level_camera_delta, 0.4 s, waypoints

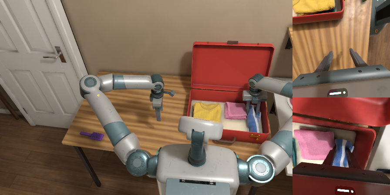R 529 1258 1019, 8 100 -2, 97 -8 -22, 42. L -48 1138 953, 0 100 0, -17 0 -99, 70. Base. Camera 2050, -8 72 69, 99 11 0

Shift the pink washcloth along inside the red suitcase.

R502497500500500502490 L500500500
